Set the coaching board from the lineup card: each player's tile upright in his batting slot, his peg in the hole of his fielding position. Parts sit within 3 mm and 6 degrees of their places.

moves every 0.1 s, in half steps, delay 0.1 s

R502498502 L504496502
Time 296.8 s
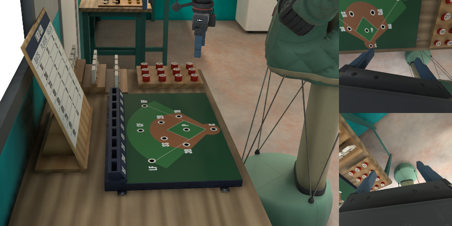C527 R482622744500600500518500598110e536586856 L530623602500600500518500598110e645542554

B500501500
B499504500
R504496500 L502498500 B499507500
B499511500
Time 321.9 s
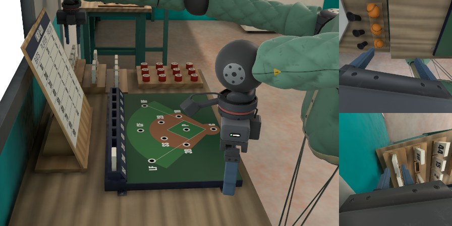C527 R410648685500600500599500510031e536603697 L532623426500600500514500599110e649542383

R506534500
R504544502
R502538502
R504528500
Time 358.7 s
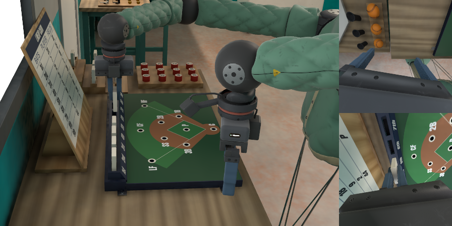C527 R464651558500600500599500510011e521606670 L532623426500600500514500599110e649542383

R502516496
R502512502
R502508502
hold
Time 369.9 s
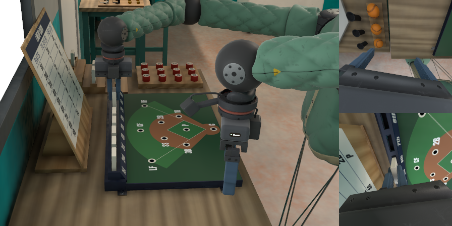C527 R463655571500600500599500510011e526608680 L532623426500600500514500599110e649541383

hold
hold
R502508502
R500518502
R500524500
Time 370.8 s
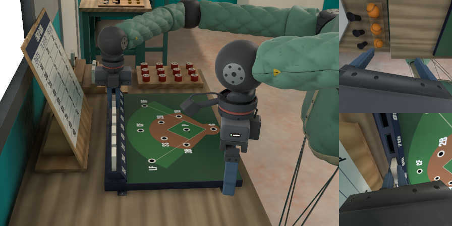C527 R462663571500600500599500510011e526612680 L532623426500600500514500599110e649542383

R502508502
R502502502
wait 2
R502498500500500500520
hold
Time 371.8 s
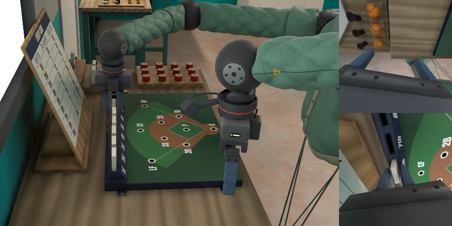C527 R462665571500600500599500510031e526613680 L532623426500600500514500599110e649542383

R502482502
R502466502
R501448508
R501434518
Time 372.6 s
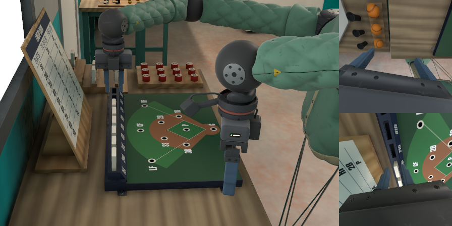C527 R462649582500600500599500510031e531605690 L532623426500600500514500599110e649541383

R482496607
R476500609
R468500606
R460500601e524500532
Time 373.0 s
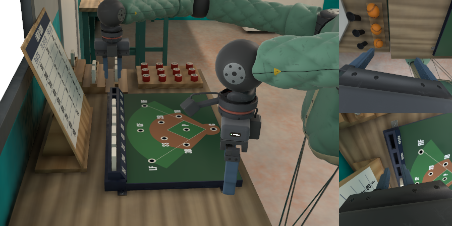C527 R457649606500600500599500510031e540606703 L532623426500600500514500599110e649542383

R452500601e520500524
R449502597e513502515
R447504592e506504506
R450502577500500502500
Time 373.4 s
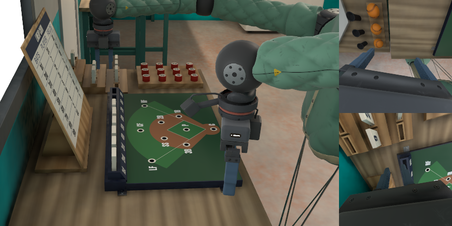C527 R446650628500600500599500510031e544605708 L532623426500600500514500599110e649542383

R457506565
R466510550
R477510534
R491510517
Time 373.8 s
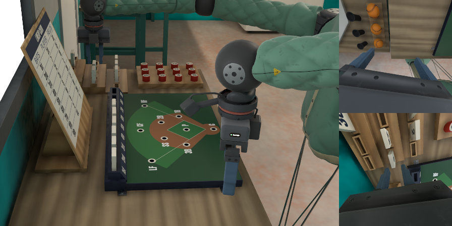C527 R437652641500600500600500510031e544606708 L532623426500600500514500599110e649541383

R497508508
hold
hold
hold
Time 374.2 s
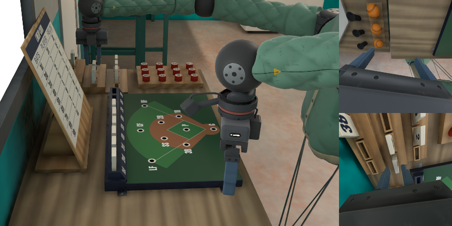C527 R436654642500600500599500510031e544607708 L532623426500600500514500599110e649541383

R504516500
R504536500
R502544502
R502540502
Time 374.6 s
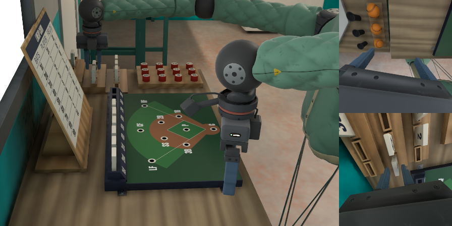C527 R436660642500600500599500510031e544610708 L532623426500600500514500599110e649541383

R502528502
R502514502
R504506500
R504500500
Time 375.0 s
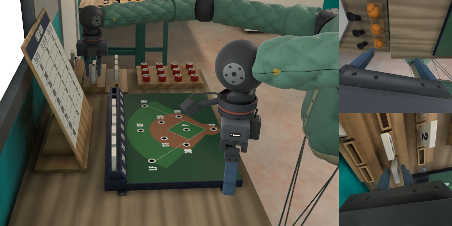C527 R436665642500600500599500510031e544612708 L532623426500600500514500599110e649541383

hold
R502496502500500500469
hold
hold
hold
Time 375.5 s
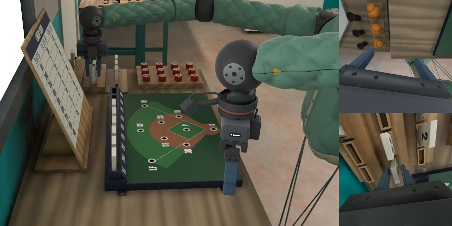C527 R436665642500600500599500510011e544612708 L532623426500600500514500599110e649541383

hold
hold
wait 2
R502482502
R504464500
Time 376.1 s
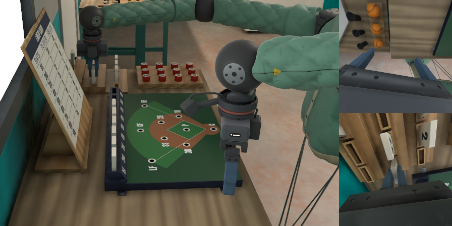C527 R436664642500600500599500510011e544612708 L532623426500600500514500599110e649541383

R511456491
R520458477
R537464455
R553472432
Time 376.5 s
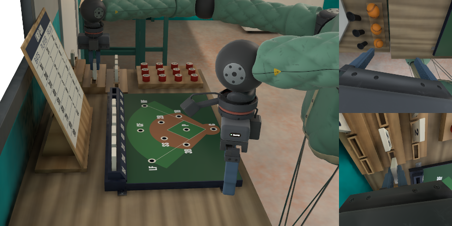C527 R440655636499600500599501510011e544608708 L532623426500600500514500599110e649541383

R558480418
R554486416
R553490410e476494472
R549490407
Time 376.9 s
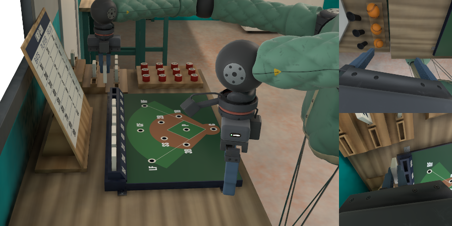C527 R452653617499600500599500510011e542607706 L532623426500600500514500599110e649542383

R541490407
R533492406
R526496416
R520498425
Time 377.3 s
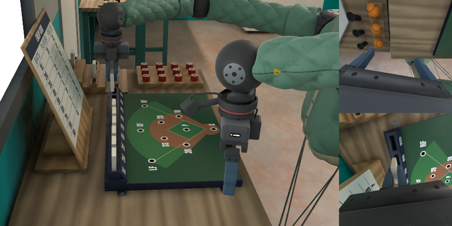C527 R459652597500600500599500510011e536606697 L532623426500600500514500599110e649542383

R514502441
R511506455
R508508477
R505508492
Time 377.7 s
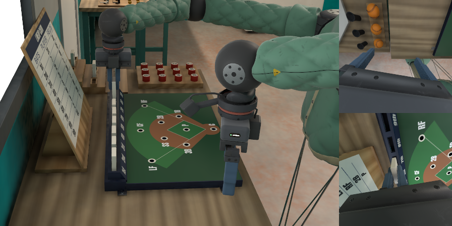C527 R461653586500600500599500510011e532608691 L532623426500600500514500599110e649542383

R502508500
R502508500
hold
hold
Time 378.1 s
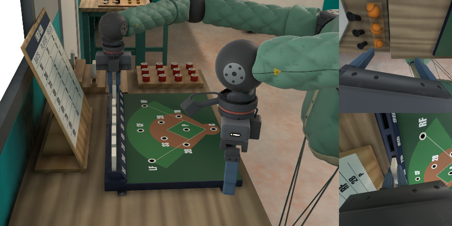C527 R461655586500600500599500510011e532609691 L532623426500600500514500599110e649542383

R502498502
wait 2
R502496502
R502502502
R502512502
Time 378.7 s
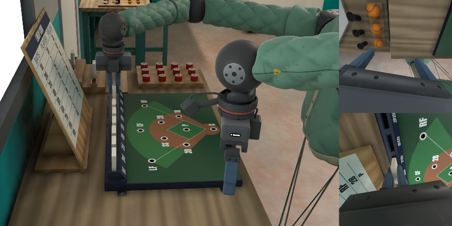C527 R461656586500600500599500510011e532609691 L532623426500600500514500599110e649542383

R502520502
R502524502
R502524502
R502522502
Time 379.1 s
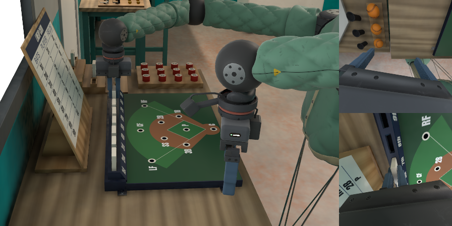C527 R461662586500600500599500510011e532612691 L532623426500600500514500599110e649542383

R502518502
R502510502
R502504502
hold
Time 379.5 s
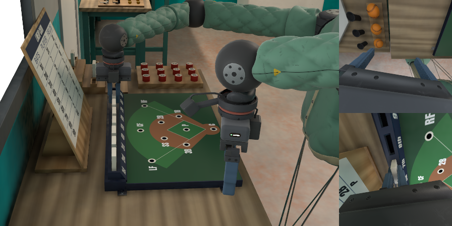C527 R461665586500600500599500510011e532613691 L532623426500600500514500599110e649542383

hold
hold
R502498502500500500520
hold
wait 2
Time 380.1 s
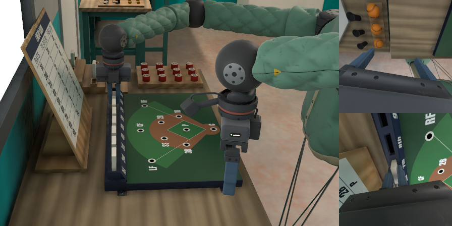C527 R461665586500600500599500510031e532614691 L532623426500600500514500599110e649542383

hold
R504496500
hold
R502494500
R502484502
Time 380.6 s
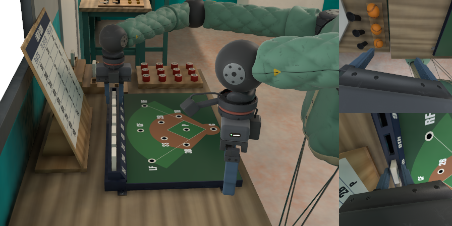C527 R461665586500600500599500510031e532613691 L532623426500600500514500599110e649542383

R502466502
R502450506
R501436516
R499436538
